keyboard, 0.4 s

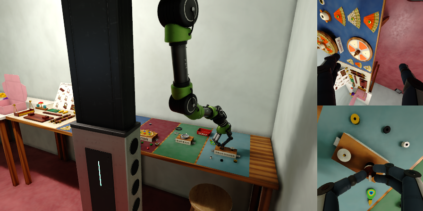R 402 588 1090, 0 100 0, -97 0 -24, 12, tips 0 -15 130, 12 14 131, -12 14 131. L -452 393 1230, -19 88 44, -41 33 -85, 126, tips 0 75 145, 12 -74 147, -12 -74 147. Base. Camera 1441, 0 29 96, 100 0 0

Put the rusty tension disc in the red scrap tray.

R> x4 thumb 0 3 -2 index 0 2 -1 middle 0 -3 0
